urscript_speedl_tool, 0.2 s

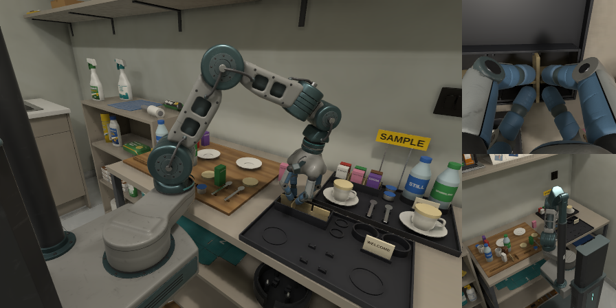R 215 399 627, -11 99 6, -15 -7 99, 18, tips 0 -19 157, 18 0 157, 0 19 157, -18 0 157. Base. Camera 1319, 1 39 92, 100 -3 0

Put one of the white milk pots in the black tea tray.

speedl(in_tool([0.006, 0.005, -0.061, 0.00, 0.00, 0.00]), a=5)
rq_move(224)
set_thumb([0.000, 0.000, 0.000])
set_index([0.000, 0.000, 0.000])
set_middle([0.000, 0.005, 0.000])
set_ring([0.000, 0.000, 0.000])
set_base([0.000, 0.000, 0.00])
